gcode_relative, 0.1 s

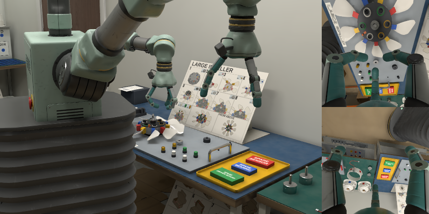R 389 -347 343, 0 0 -100, 0 100 0, 142, tips 0 -82 147, 71 41 147, -71 41 147. L 440 271 137, 0 1 -100, 70 71 1, 38, tips 0 27 133, 23 -14 133, -23 -14 133. Base. Camera -135 -1200 584, 34 90 -27, 93 -36 0

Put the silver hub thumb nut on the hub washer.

T1 G91 G1 X0.1 Y-0.4 Z-0.1
T2 G91 G1 X5.2 Y-17.6 Z-12.3 A-0.1 B0.1 C1.0 S37.9
